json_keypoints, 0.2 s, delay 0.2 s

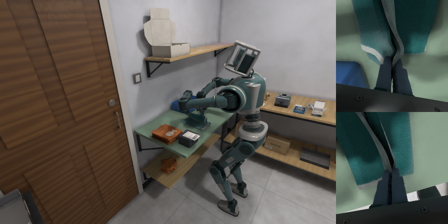R 354 30 101, 0 -15 -99, -2 -99 15, 3. L 511 41 98, 16 -14 -98, 28 96 -9, 5. Base. Camera -310 1228 806, 60 -67 -43, -76 -65 -7
{"right": {"points": [353.9, 47.3, 219.9, 353.8, 41.2, 99.5, 353.2, 18.2, 102.9]}, "left": {"points": [491.5, 57.7, 215.5, 514.6, 53.2, 97.1, 507.5, 29.0, 99.4]}, "base": [0.0, 0.0, 0.000]}

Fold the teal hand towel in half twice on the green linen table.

{"right": {"points": [349.0, 81.9, 196.7, 349.1, 66.3, 77.3, 348.5, 45.9, 81.8]}, "left": {"points": [500.4, 85.3, 190.9, 508.2, 61.5, 73.1, 505.2, 42.5, 78.5]}, "base": [0.0, 0.1, 0.000]}
